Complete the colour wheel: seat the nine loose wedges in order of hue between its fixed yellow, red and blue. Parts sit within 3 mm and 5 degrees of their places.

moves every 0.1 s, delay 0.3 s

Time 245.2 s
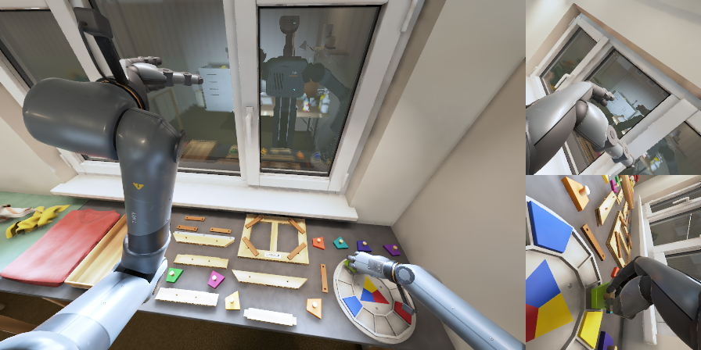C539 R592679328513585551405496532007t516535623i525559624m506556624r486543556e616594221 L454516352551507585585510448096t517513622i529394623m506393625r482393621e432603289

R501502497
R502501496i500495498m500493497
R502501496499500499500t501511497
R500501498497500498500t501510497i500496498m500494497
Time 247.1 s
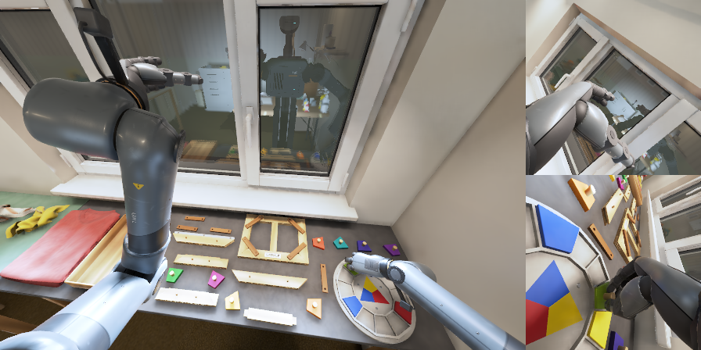C539 R592682327517588543405503532010t516533623i525561624m506558624r486543556e617594224 L454515352551507585585510448096t517513622i529394623m506393625r482393621e432603289

R499485500t501487500i501514500m500515500r500499505
R493477499500498500500t501490500i501509500r500499506
R485472498500496500500r500499505
R471475496500492500500r500499504
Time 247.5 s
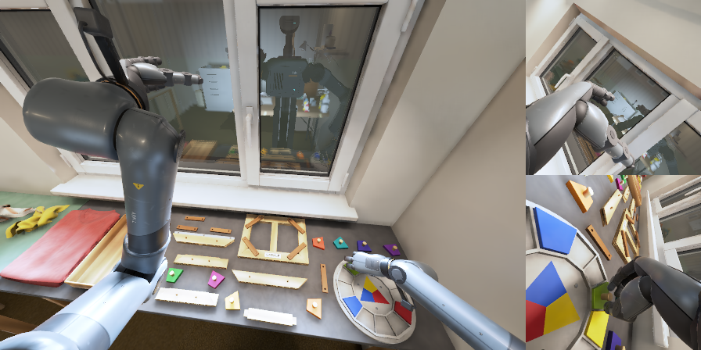C539 R592679327517588543405503532028t516525623i526570624m506569624r487541560e618592223 L454515352551507585585510448096t517513622i529394623m506393625r482393621e432603290

R457481495500489501500
R450487495501488501500
R448490495501487502500r500500501
R448492494501487502500
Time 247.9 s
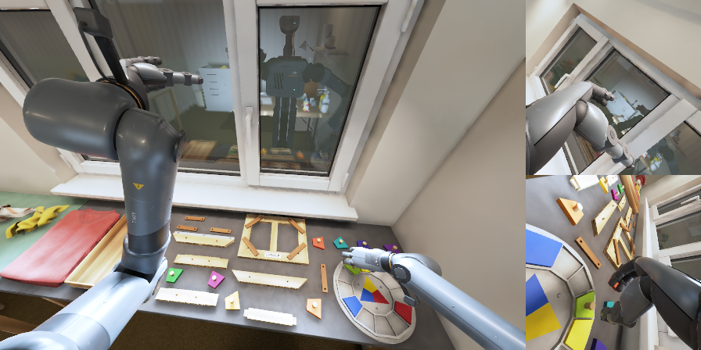C539 R583668326514588545403503524042t517518623i526577624m506576624r487540566e620588223 L454515352551507585585510448096t517513622i529394623m506393625r482393621e432603290

R448494494501487501500
R447495494501486501500
R448495494501486501500
R448496494501487502500
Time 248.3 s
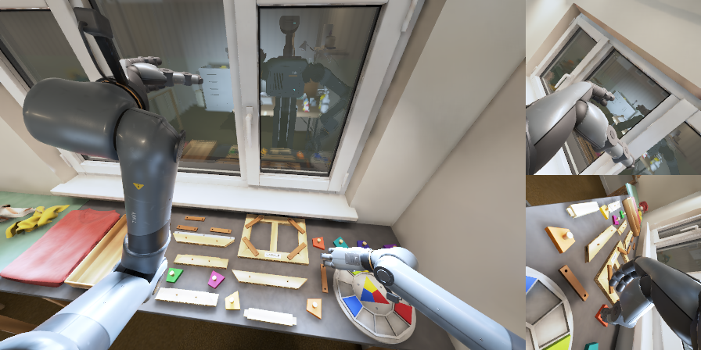C539 R561664323503588547400500506043t517517623i526577624m506576624r487540567e618592227 L454515352551507585585510448096t517513622i529394623m506393625r482393621e432603289

R448498494501487502500e485520517
R447499494501487501500e482522519
R447499494501487501500e481520522
R447500494501486501500e480519524
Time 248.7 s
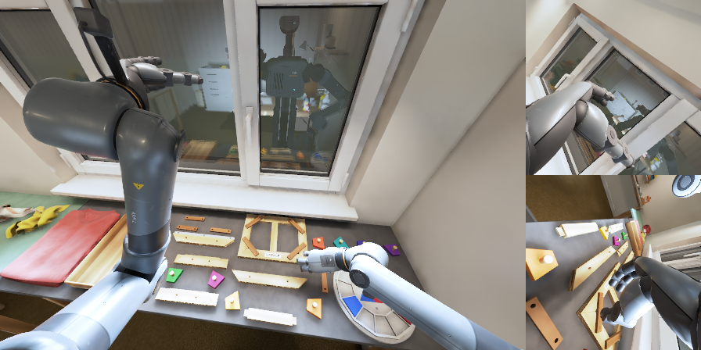C539 R538662321492587548401499486043t517517623i526577624m506576624r487540567e613600234 L454515352551507585585510448096t517513622i529394623m506393625r482393621e432603289

R448501494501486501500
R448502494501487501500
R448503494502487502500
R448504494502487502500
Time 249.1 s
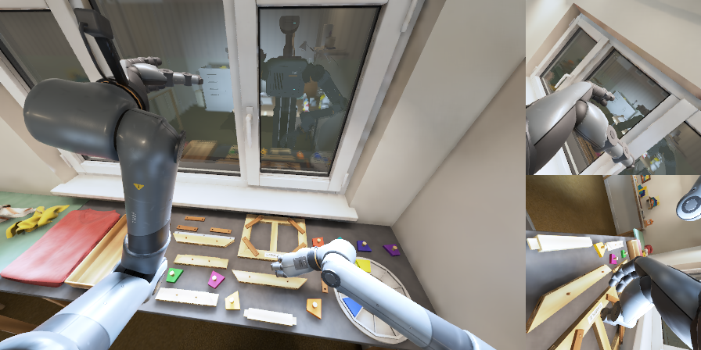C539 R515662318481586547406498466043t517517623i526577624m506576624r487540567e604608244 L454516352551507585585510448096t517513622i529394623m506393625r482393621e432603289

R448505495502487501500e468513525
R447505495502487501500e465512525
R447506494501487501500e464509526
R448508494501487501500e463506526
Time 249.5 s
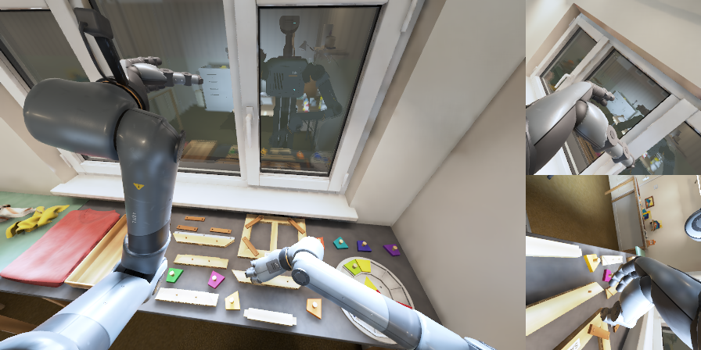C539 R492664316471584545414498449043t517517623i526577624m506576624r487540567e592614256 L454516352551507585585510448096t517513622i529394623m506393625r482393621e432603289

R450509494502487501500e462503524
R455510495502489501500
R462511496502491501500
R476512497501494500500
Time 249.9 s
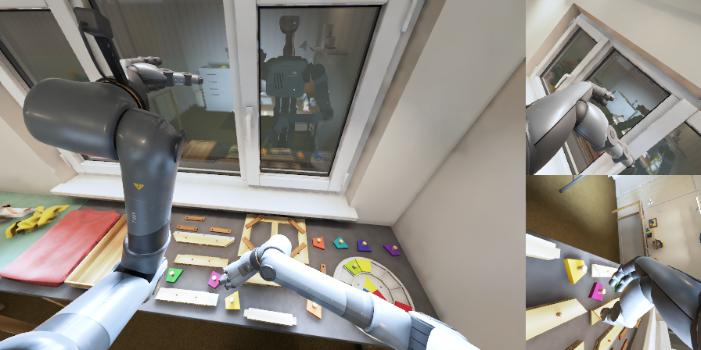C539 R470667313462583540426498433043t517517623i526577624m506576624r487540567e576617267 L454515352551507586585510448096t517513622i529394623m506393625r482393621e432603289

R488512498500497500500
R496509499
hold
hold
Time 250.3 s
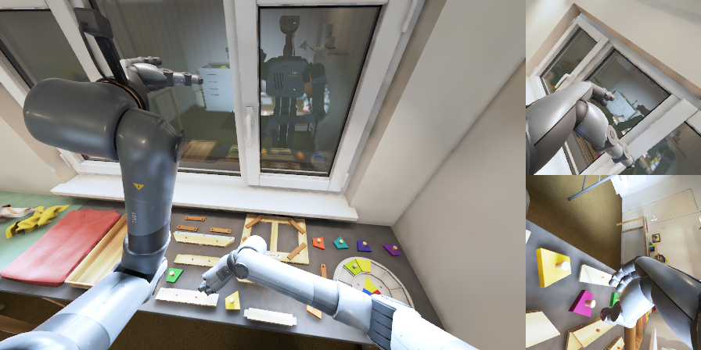C539 R456672312457582537434500425043t517517623i526577624m506576624r487540567e566617271 L454516352551507585585510448096t517513622i529394623m506393625r482393621e432603289

hold
R499510508t500502500i500498500m500497500
R497521515t500504500i500496500m500495500
R495523513t500504500
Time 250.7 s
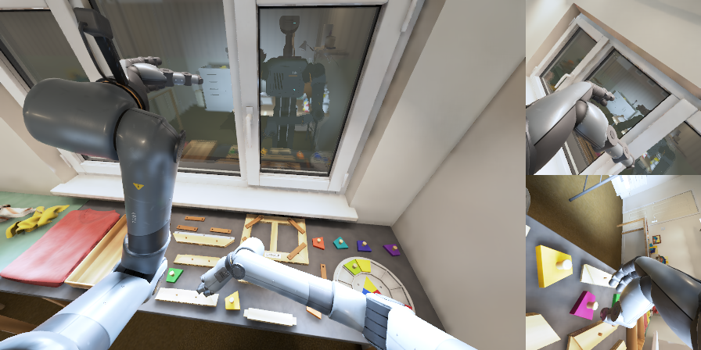C539 R455674312456582537435499424043t517517623i526577624m506576624r487540567e565617271 L454515352551507585585510448096t517513622i529394623m506393625r482393621e432603289

R496520507t500504500i500497500m500495500
R498513502t500503500i500497500m500495500
R499506501t500503500m500495500
Rt500503500i500497500m500495500
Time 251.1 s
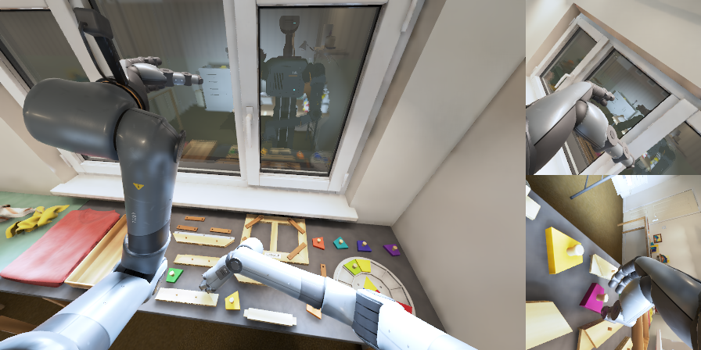C539 R454683316457582537435499424034t517521623i526573624m506571624r487540567e559617273 L454516352551507585585510448096t517513622i529394623m506393625r482393621e432603289

Rt500503500i500497501m500495500
Rt500503500m500495500
Rt500503500i500496500m500495500
Rt500504500i499495500m500495500
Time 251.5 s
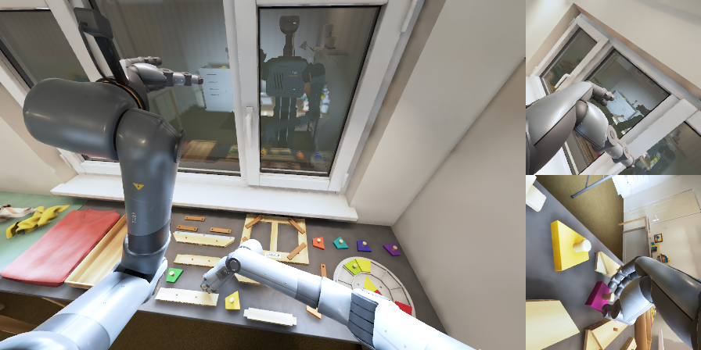C539 R453684317456582537435499424026t517525623i526569624m506564624r487540567e558617274 L454515352551507585585510448096t517513622i529394623m506393625r482393621e432603289

Ri499495500m500496500
Rt500504500i500495500m500497500
Rt500504500i499494500
Rt500504500i499495500
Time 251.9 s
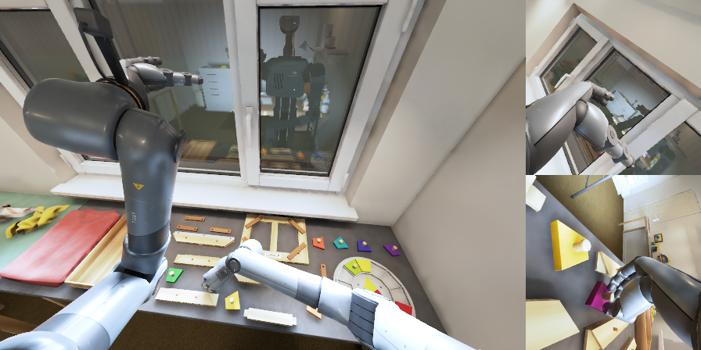C539 R453684317456582537435499424016t517529623i525564625m506558625r487540567e558617274 L454515352551507585585510448096t517513622i529394623m506393625r482393621e432603289

Rt500504500i500496500
Rt500503499i500498499m500498499
Rt501510497i500495498m500495498r500500498
Rt502516495i499491497m500492497r500500497
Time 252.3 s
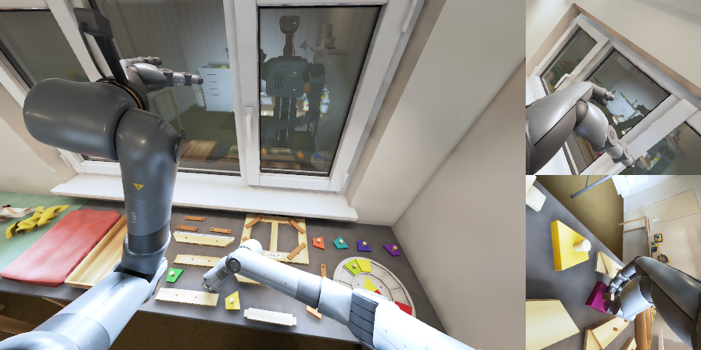C539 R453684317456582537435499424010t517532624i525559625m506557625r487540567e558617274 L454516352551507585585510448096t517513622i529394623m506393625r482393621e432603289

Rt502516495i499490497m500493497r500500497
R500498500t501512496m500496498r500500497
R500490500t501510497i499491497m500499500r500500497
R502479500t501509498r500500497
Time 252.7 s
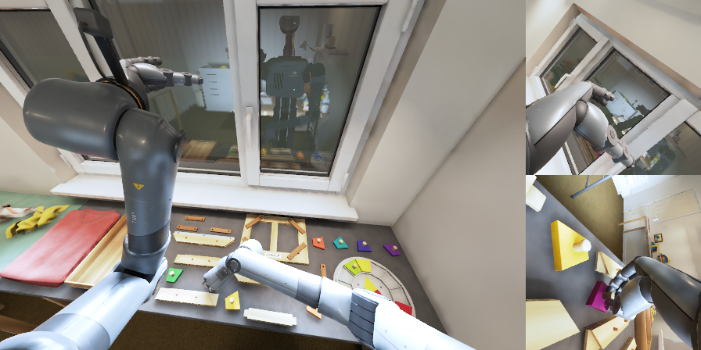C539 R453684317456582537435499424005t517535623i525560625m506552623r487540564e558617274 L454516352551507585585510448096t517513622i529394623m506393625r482393621e432603289

R508470498500503500500t502508498r500500497
R516466496500507500500t502508498r500500497
R529471492500512500500t502507498i499493498
R539480490500516500500t501508498m500500499r500501498e539509464
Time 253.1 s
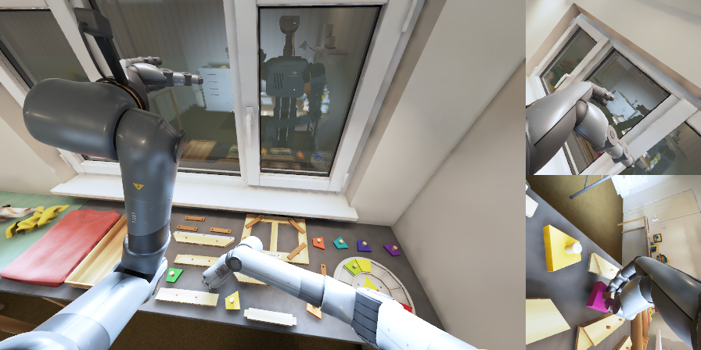C539 R455676317457582538433499426005t517534623i525560625m506552623r487540560e563616273 L454516352551507585585510448096t517513622i529394623m506393625r482393621e432603289

R545488489499519500500e537510455
R545492489499520500500e533507452
R545495489500520500500t501507498i499491497m500500501r500501499e529504450
R545496489500519500500e524501448
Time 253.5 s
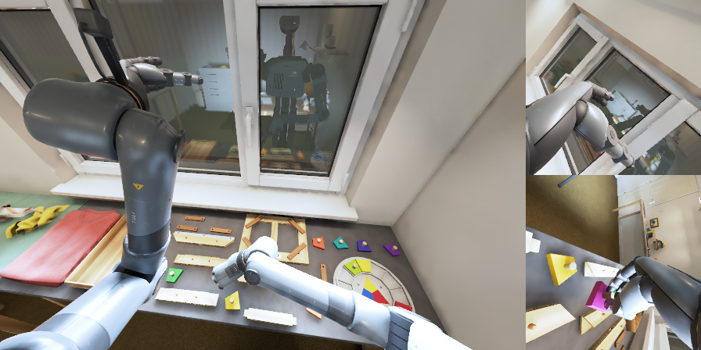C539 R470666313466582546419499442005t517535623i525560625m506553623r487541558e578619260 L454516352552507585585510448096t517513622i529394623m506393625r482393621e432603289

R545497489499519499500
R545497490499520499500i499493498r500501500
R545497490500520499500t501506498
R545497490500519499500
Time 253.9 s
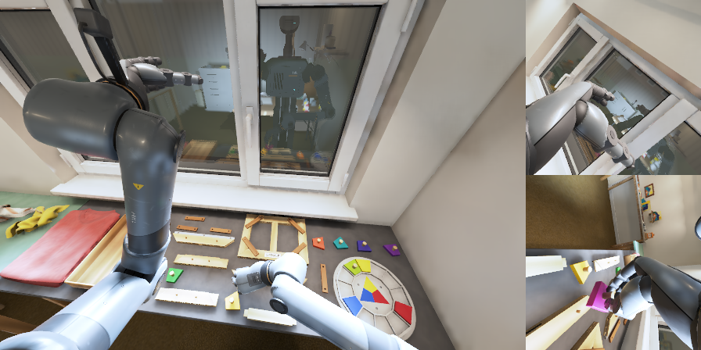C539 R489664309481583552406498467005t517534623i525560625m506553624r487542557e589620239 L454516352552507585585510448096t517513622i529394623m506393625r482393621e432603289

R545498489499519499500t501505499m500501500e503489447
R545499490499520499500
R544499490500520499500t502506498i499492497
R544499490500520499500
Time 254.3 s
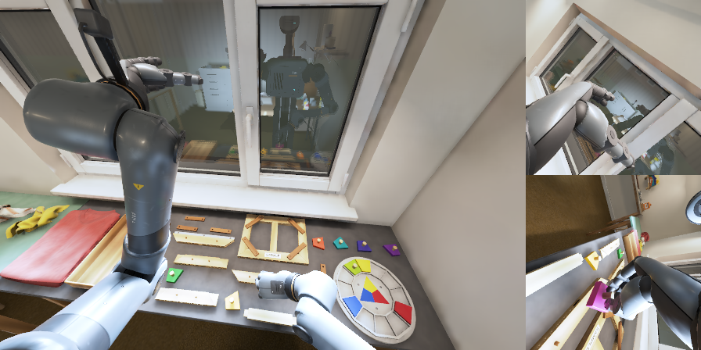C539 R509662305496584555400499495006t517534623i525560625m506553624r486543557e593616217 L454516352552507585585510448096t517513622i529394623m506393625r482393621e432603289

R544500490499520499500
R545501490499519499500t502509497m500498499e483485458
R545501490500519498500t502512496i499491497m500497498e479485461
R544502490500520498500t502513496m500496498
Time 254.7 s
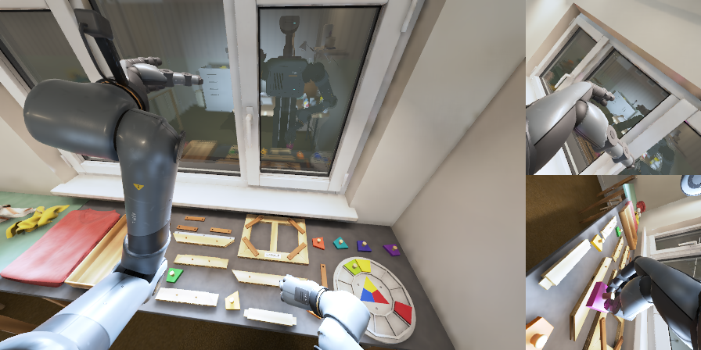C539 R528662301513584552403500525007t517533623i525559625m506554624r486543557e591609198 L454516352552507585585510448096t517513622i529394623m506393625r482393621e432603289

R544502491499520499500t502513496i499490496
R544503491499520499500t502514496i499489496
R545503491499520498500
R545504490499519498500t503513496
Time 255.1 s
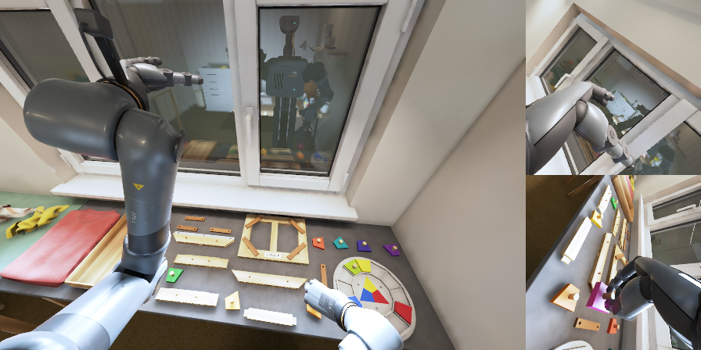C539 R548662297528585545414501551005t517534623i525559625m506552623r486543557e583603183 L454516352551507585585510448096t517513622i529394623m506393625r482393621e432603289

R544504491500519498500
R544504491500520498500e468500490
R545505491499520498500t503512497m500498500e469504495
R545505491499519499500e472506499
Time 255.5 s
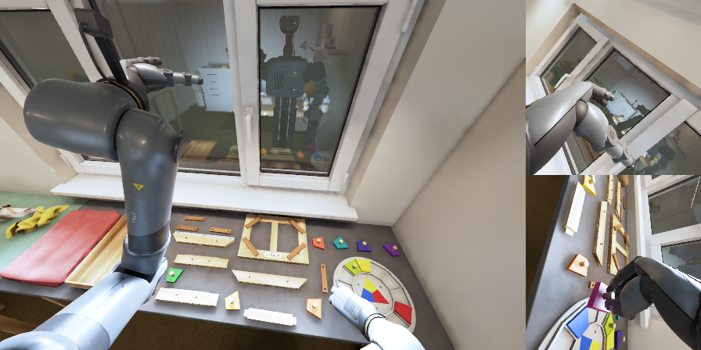C539 R568663292541584535432503573004t517535623i525559625m506552623r486543557e573599175 L454516352551507585585510448096t517513622i529394623m506393625r482393621e432603289

R544506492499519499500e482506502
R544507492499520498500t502510496i499491497m500499499e491506505
R545507492499520498500t502509498i499492498m500501500e499507506
R544508492500519498500t502507498i499493498e502508507
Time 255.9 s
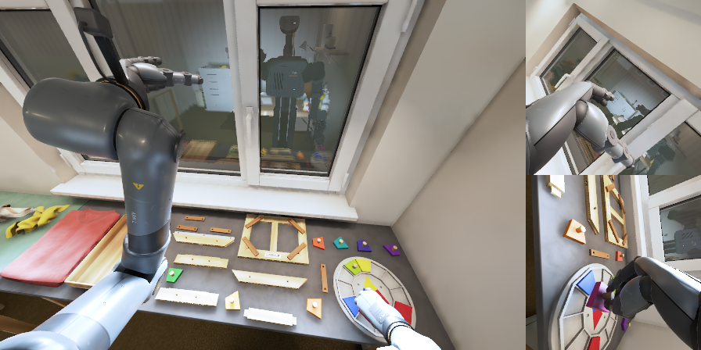C539 R587666288550584520455505589005t517534623i525559625m506552624r486543557e563601174 L454515352551507585585510448096t517513622i529394623m506393625r482393621e432603289

R539512493500517498500t501505498e506508508
R532517495500514499500e508508509
R520519497499508499500t501504499i499493498m500501501e503508509
R509517499500503499500t502508498i499491497m500499500e497508507
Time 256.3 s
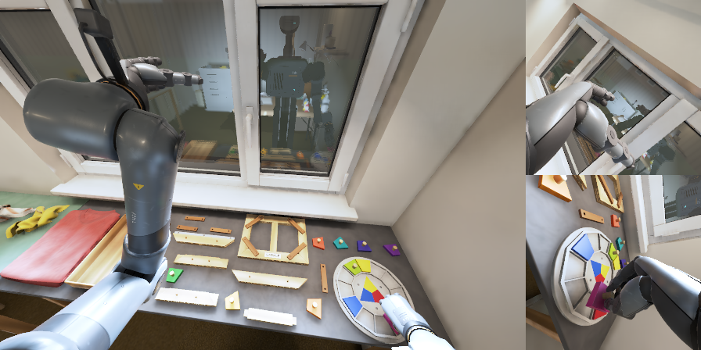C539 R606670284556583505482507598006t517534623i525560625m506553624r486543557e564604177 L454515352551507585585510448096t517513622i529394623m506393625r482393621e432603289

R501510500500501500500t502509498
R499503500
hold
Rt502508498i499493497
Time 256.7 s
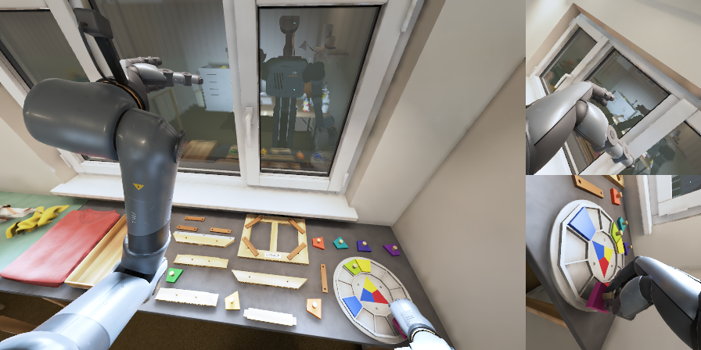C539 R611676283557582500490507599006t517534623i525559625m506553624r486543557e565606180 L454515352551507585585510448096t517513622i529394623m506393625r482393621e432603290

Rt502507498m500500499
R499500502502501499500i499494498
R498501503503502499500i499493498e493503502
R498504503t502509497i499492497m500498499e499501502
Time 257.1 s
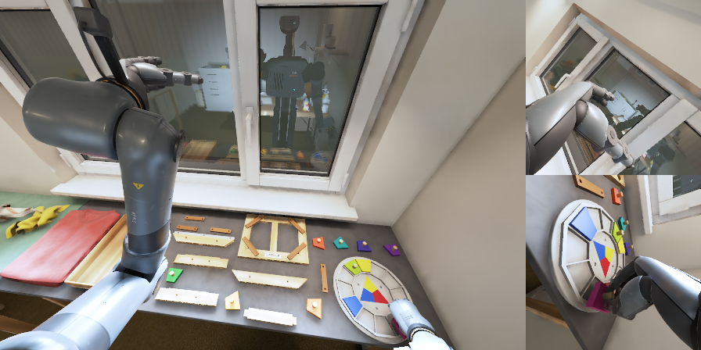C539 R611676283557583500489507599006t517534623i525559625m506553624r486543557e565607180 L454515352551507585585510448096t517513622i529394623m506393625r482393621e432603290

R499507501501501500500t502510497i499491497e503500502
R501507500i499490497m500497499e504500501
R501506501t502511497e505501501
R499503503e507500501
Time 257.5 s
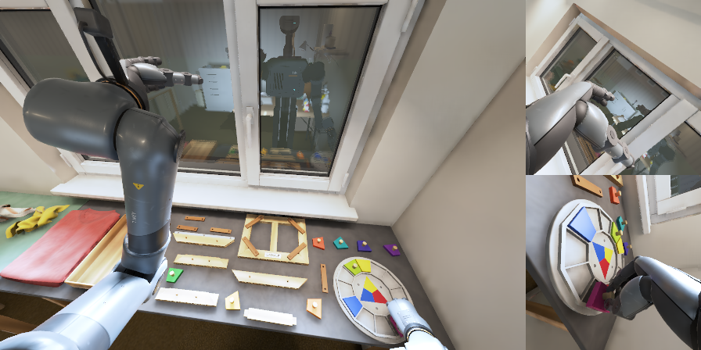C539 R611678284557582501492505600006t517534623i525559625m506553624r486543557e564608181 L454516352551507585585510448096t517513622i529394623m506393625r482393621e432603289

R498501504e507500501
R498501504t502509498m500499500e504501502
R498501503501500500500i499491497
R499501501503500501500t502508498i499492497
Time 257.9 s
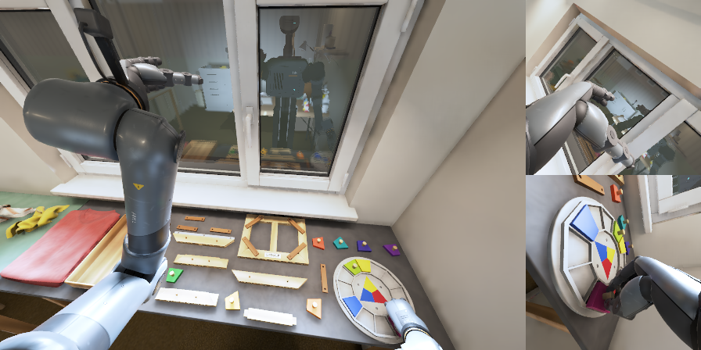C539 R611680285557582501492504600005t517534623i525559625m506553624r486543557e566608181 L454516352551507585585510448096t517513622i529394623m506393625r482393621e432603289

R501502499506500503500t502507498m500500499
R502503496506500503500t502506498i499494498m500501500
R502503495506500502500t501505498e497496495
Rt501506499i499493498e500497497
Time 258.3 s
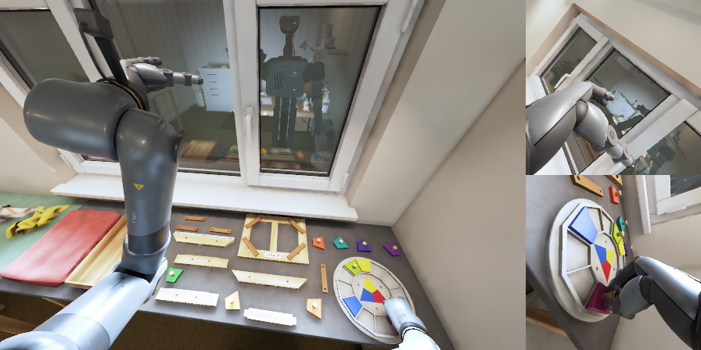C539 R610680286556583505492500600005t517534623i525558625m506553624r486543557e565608181 L454516352551507585585510448096t517513622i529394623m506393625r482393621e432603289

Rt501508498i499491497m500498499
Rt501509497m500497499
Rt501508497i499492497m500498499
Rt501506498i499494498m500499500
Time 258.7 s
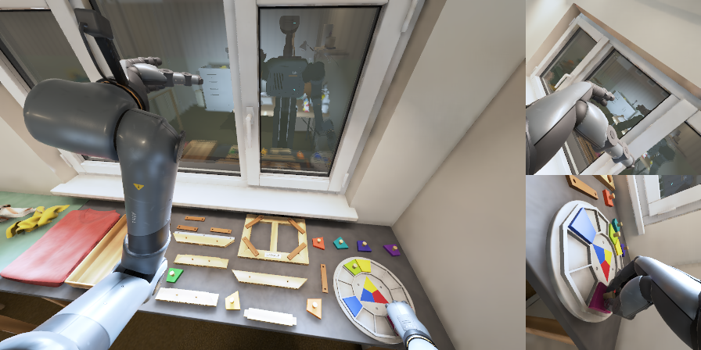C539 R611681285554584509492494599005t517535623i525559625m506554624r486543557e564607180 L454516352551507585585510448096t517513622i529394623m506393625r482393621e432603289

Rt500502500i500498500m500501500
Rt500499500i500501500
R500499500t500499500i500501500m500502500
R500498500t500498500i500501500m500502500
R500496500t500497500i500502500m500503500
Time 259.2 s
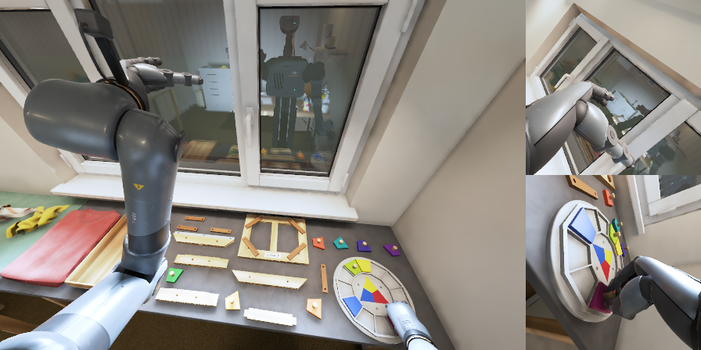C539 R611681285554584509492494600006t517534623i525560625m506553624r486543557e564607180 L454516352551507585585510448096t517513622i529394623m506393625r482393621e432603289

R500494500t500494500i501506499m500508500r500499501
R500491501t500489500i501510499m500514500r500499505
R500487502t500485500i501513499m500517500r500499505
R500479506500498500500t500490500i501510500m500513500r500499505
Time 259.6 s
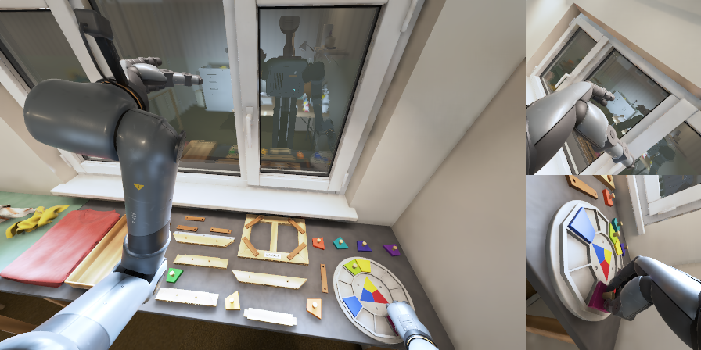C539 R611680285554584509492494600011t517531623i525562625m506556624r486543557e564606179 L454516352551507585585510448096t517513622i529394623m506393625r482393621e432603289

R500474514500496500500r500499505
R501476528500492500500r500499504
R501482542500489499500
R501489549499487499500r500500501
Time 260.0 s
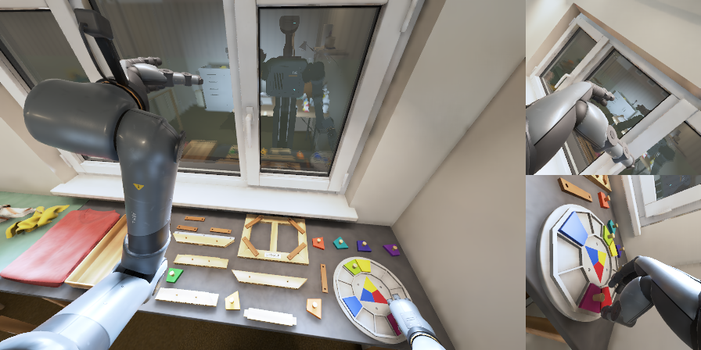C539 R611673287554584510490494599041t517518623i526576624m506574624r487541563e571603178 L454516352551507585585510448096t517513622i529394623m506393625r482393621e432603289

R501493550499487499500r500500501
R501495550500487499500
R500497549500487499500
R500499550500487499500
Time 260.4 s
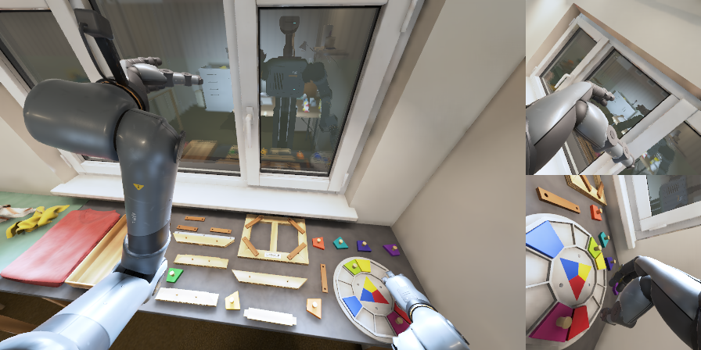C539 R611667305553583518474496596043t517517623i526577625m506576624r487540566e592603190 L454516352551507585585510448096t517513622i529394623m506393625r482393621e432603289

R500501550499487499500
R500503550499486499500
R501505548499486500500
R501508543500488500500
